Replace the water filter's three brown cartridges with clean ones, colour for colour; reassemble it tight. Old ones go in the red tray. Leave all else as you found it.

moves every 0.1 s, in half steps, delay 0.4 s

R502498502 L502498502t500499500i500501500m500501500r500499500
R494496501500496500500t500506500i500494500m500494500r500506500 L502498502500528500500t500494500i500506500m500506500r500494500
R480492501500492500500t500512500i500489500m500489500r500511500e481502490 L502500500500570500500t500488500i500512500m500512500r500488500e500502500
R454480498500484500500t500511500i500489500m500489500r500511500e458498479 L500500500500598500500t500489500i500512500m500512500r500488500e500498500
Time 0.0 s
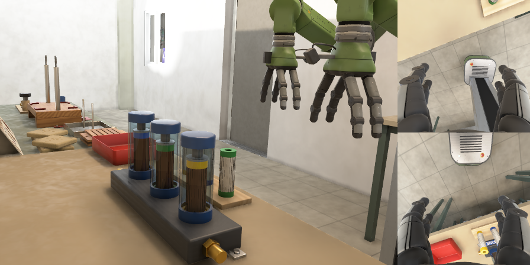C512 R559529495500600500519500402126t518426647i518574647m482574647r482426647e623485534 L571529415500600500482500598126t518574647i518426647m482426647r482574647e642486439

R427470496500474500500t500509499i500489499m500489499r500511499e436490469 L502500502500604500500t500491500i500511500m500511500r500489500e500496500
R413464495500468500500t500506500i500489500m500489500r500511500 L500498500500606500500t500494500i500511500m500511500r500489500
R409464496500466500500t500505500i500489500m500489500r500511500 L500500500500606500500t500495500i500511500m500511500r500489500
R426468498498472502500t500506500i500488500m500488500r500512500 L502498500500604500500t500495500i500511500m500511500r500489500e498508498
R451478501498480502500t500507500i500489500m500489500r500511500 L502498502500604500500t500493500i500511500m500511500r500489500e500502500
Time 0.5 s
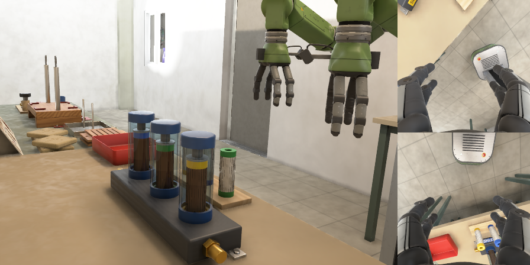C512 R549525495500600500531500405106t518439647i518561647m482561647r482439647e614483530 L571529415500600500544500590105t518561647i518440647m482440647r482560647e642486439

R478486501t500508500i500489500m500489500r500511500 L505498503500606500500t500492500i500511500m500511500r500489500e500500500
R494494501500496502500t500508500i500488500m500488500r500512500 L505498503500606500500t500491500i500505500m500505500r500495500e498500500
Rt500508500i500488500m500488500r500512500 L504500501500606500500t500491500i500505500m500505500r500495500e498500498
Rt500509500i500488500m500488500r500512500 L502500500500604500500t500491500e498500498
Rt500509500i500488500m500488500r500512500 L500500500500606500500t500498500i500510499m500510499r500490499e498500498
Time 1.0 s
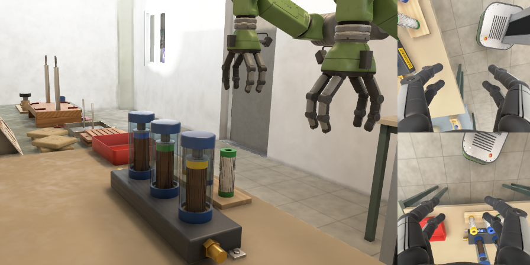C512 R532518494501600500551499414079t518449647i518544647m482544647r482456647e599476525 L571529415500600500599500511079t518551647i518456647m482456647r482544647e642488439

Rt500511500i500495500m500495500r500505500 L500498500500606500500t500481497i500532492m500532492r500468492e498500498
Rt500512500i500494500m500494500r500506500 L502498502500606500500t500496499i500504499m500504499r500496499e498502500
Rt500512500 L502498502500604500500t500501500i500491501m500491501r500509501e498502500
Rt500505499i500490498m500490498r500510498 L502500502500604500500t500508501e500500500
Rt500519494i500470488m500470488r500530488 L502500502498606500500e500496500
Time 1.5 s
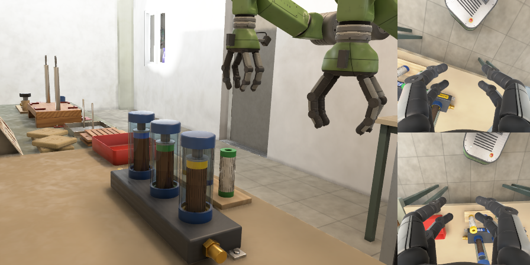C512 R531518494500600500551500414049t518463647i518528647m482528647r482472647e599476525 L571529415500600500563500422053t518539647i518470645m482470645r482530645e641488439

Rt500502499i500498499m500498499r500502499 L502500502498606500500e500498500
Rt500514496i500486495m500486495r500514495 L502498502500606500500e498500500
Rt500494503i500516506m500516506r500484506 L502498500500604500500e498500498
Ri500512504m500512504r500488504 L500498500500604500500e498500500
L495496503500580500500
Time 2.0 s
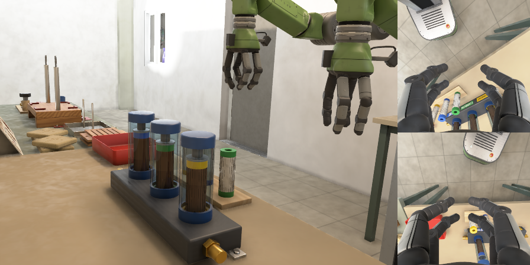C512 R531518494500600500551500414009t518482644i518508641m482508641r482492641e599476525 L571529415500600500468500405062t518539647i518461646m482461646r482539646e642488439

L488492509500544500500
L472488512500526500500
L457482518500528500500
L448478522500532500500
L446476523500532502500
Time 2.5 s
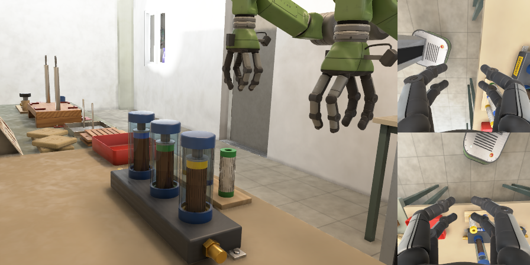C512 R531518494500600500551500414030t518477646i518523647m482523647r482477647e599476525 L570528415500600500411500455062t518539647i518461646m482461646r482539646e640488438

L446476523500532502500
L446476523498534502500
L446476523500534502500
L448476522500532500500
L457480518500526500500
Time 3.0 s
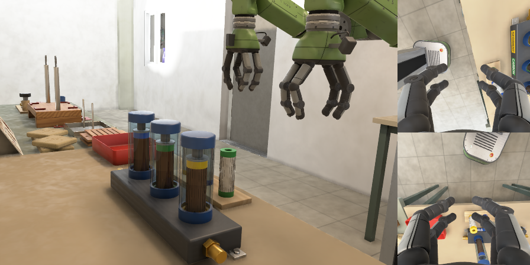C512 R531518494500600500551500414031t518476647i518523647m482523647r482477647e599476525 L556523421500600500402500482062t518539647i518461646m482461646r482539646e627485436

L471484515500520502500
L485490507500512502500
L497496503
hold
hold
